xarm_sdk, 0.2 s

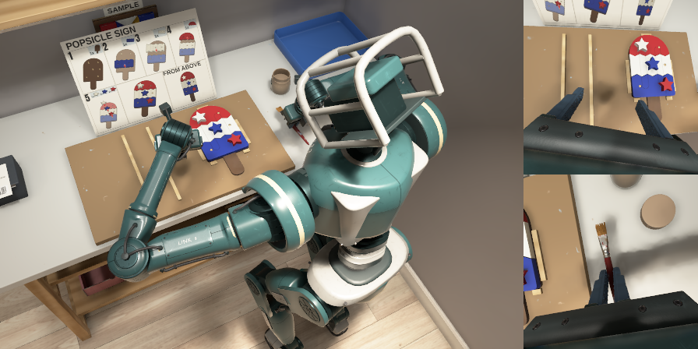R 378 -120 59, 34 -3 -94, -12 -99 -1, 11. L 428 255 148, 46 -20 -87, -41 -91 -1, 93. Base. Camera -318 565 1158, 44 -36 -82, -59 -81 4
right.set_servo_cartesian([378.0, -119.8, 58.9, -179.3, -19.7, -7.4])
right.set_gripper_position(84)
left.set_servo_cartesian([428.2, 254.8, 148.2, -179.6, -30.1, -24.1])
left.set_gripper_position(720)
base.move(0.0, 0.0, 0.0)

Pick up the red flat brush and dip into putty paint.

right.set_servo_cartesian([413.8, -134.5, 93.4, -178.2, -10.2, -16.7])
right.set_gripper_position(0)
left.set_servo_cartesian([428.3, 254.7, 148.2, -179.6, -30.1, -24.1])
base.move(0.0, 0.1, 0.0)
